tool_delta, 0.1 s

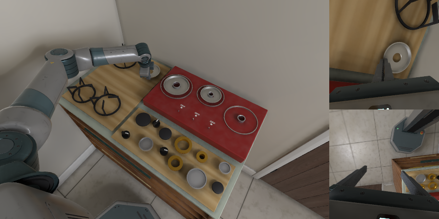R 266 531 -159, 0 100 -1, -64 0 77, 128. L -96 794 775, 3 95 32, 9 -32 94, 4. Base. Camera 827, 0 83 56, 100 0 0

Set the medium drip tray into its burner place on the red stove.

R500500500 L487505458500498505496 B500500500
